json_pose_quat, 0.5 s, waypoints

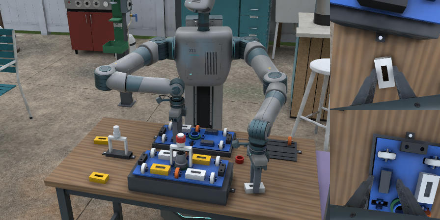R 486 -115 50, 0 0 -100, -98 18 0, 59. L 815 217 20, 0 0 -100, -99 -14 0, 40. Base. Camera 2129 25 994, -89 -11 -44, -10 99 -4
{"right": {"position": [0.486, -0.115, 0.050], "rotation": [0.000, -0.639, 0.770, -0.001], "gripper": 0.059}, "left": {"position": [0.815, 0.217, 0.020], "rotation": [0.002, 0.754, -0.657, 0.001], "gripper": 0.040}, "base": [0.000, 0.000, 0.000]}

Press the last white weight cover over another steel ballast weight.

{"right": {"position": [0.503, -0.132, 0.100]}, "left": {"position": [0.810, 0.216, 0.067], "rotation": [0.002, 0.748, -0.663, 0.000], "gripper": 0.030}}
